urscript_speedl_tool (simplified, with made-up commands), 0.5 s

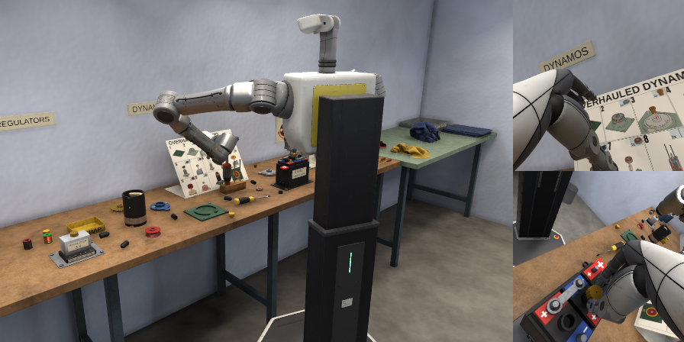R 197 572 2106, 1 100 1, -47 1 -88, 9, tips 16 33 134, 17 68 135, 7 48 67, -11 47 60. L -267 498 1954, -38 69 62, 67 67 -34, 73, tips 9 10 133, 17 -110 135, 7 -47 80, -11 -44 71. Base. Camera 1538, 0 30 95, 100 -1 0

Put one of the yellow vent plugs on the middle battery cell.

right: speedl(in_tool([0.006, -0.002, 0.001, 0.00, 0.02, 2.21]), a=5)
right: rq_move(255)
right: set_thumb([0.000, 0.000, 0.000])
right: set_index([0.000, 0.000, 0.000])
right: set_middle([0.000, 0.000, 0.000])
right: set_ring([0.000, 0.000, 0.000])
left: speedl(in_tool([0.001, 0.000, 0.000, 0.00, 0.00, 0.00]), a=5)
left: rq_move(76)
left: set_thumb([0.000, 0.000, 0.000])
left: set_index([0.000, 0.000, 0.000])
left: set_middle([0.000, 0.000, 0.000])
left: set_ring([0.000, 0.000, 0.000])
set_base([0.000, 0.000, 0.000])
